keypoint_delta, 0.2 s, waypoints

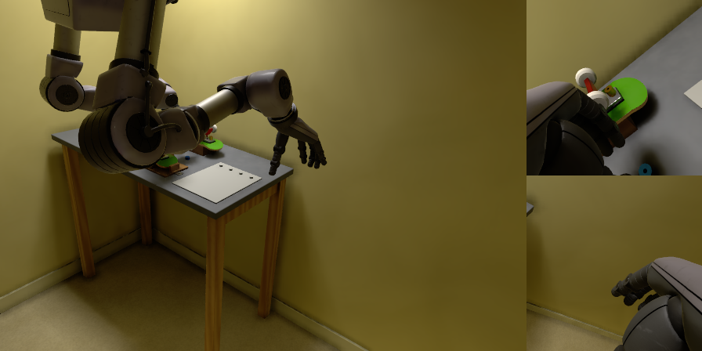R 96 342 795, 0 100 0, 76 0 64, 96, tips 15 -12 123, 26 105 124, 5 106 125, -16 106 122, -40 102 103. L -257 481 1294, 0 100 -1, -61 -1 -79, 27, tips 15 -26 124, 22 -68 125, 5 -68 125, -11 -40 66, -27 -37 59. Base. Camera 1348, 4 43 90, 100 -8 0

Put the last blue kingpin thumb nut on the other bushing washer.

R500500500499500500499501500t500500500i500500500 L507526504499500497502500506t500500500i500500500m500500500r500500500l500500500
